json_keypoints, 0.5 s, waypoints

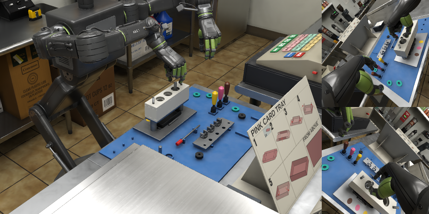R 431 52 183, 2 1 -100, 98 17 2, 15, tips 15 26 125, 16 68 126, 6 43 74, -10 40 65, -22 39 58. L 433 259 220, 0 -1 -100, -82 58 0, 55, tips 15 -12 125, 24 -82 125, 6 -82 125, -10 -40 66, -21 -39 60. Base. Camera 1179 -1021 908, -51 67 -55, 79 61 0
{"right": {"points": [428.1, 51.6, 302.9, 413.8, 49.3, 182.5, 448.0, 55.3, 183.4], "thumb": [15.0, 25.7, 124.5], "index": [15.5, 67.8, 125.6], "middle": [6.1, 43.1, 74.0], "ring": [-9.8, 40.2, 64.7], "little": [-21.7, 38.8, 58.4]}, "left": {"points": [433.3, 259.9, 340.3, 402.1, 280.5, 220.2, 463.4, 237.2, 220.3], "thumb": [15.2, -12.0, 124.6], "index": [23.7, -81.9, 125.4], "middle": [6.2, -82.3, 124.9], "ring": [-9.7, -40.2, 66.1], "little": [-21.4, -38.9, 60.0]}, "base": [0.0, 0.0, 0.000]}

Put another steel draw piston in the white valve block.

{"right": {"points": [458.5, -7.9, 320.6, 443.8, -10.7, 200.2, 478.7, -4.1, 201.1], "thumb": [15.1, 25.1, 124.5], "index": [15.4, 68.3, 125.6], "middle": [6.1, 43.5, 73.4], "ring": [-9.8, 40.2, 65.5], "little": [-21.5, 38.8, 59.1]}, "left": {"points": [433.2, 259.5, 340.4, 402.0, 280.2, 220.3, 463.5, 236.9, 220.4], "thumb": [15.0, -12.5, 124.5], "index": [23.7, -81.3, 125.4], "middle": [6.5, -82.0, 125.1], "ring": [-9.5, -40.2, 66.2], "little": [-20.8, -38.8, 59.3]}}
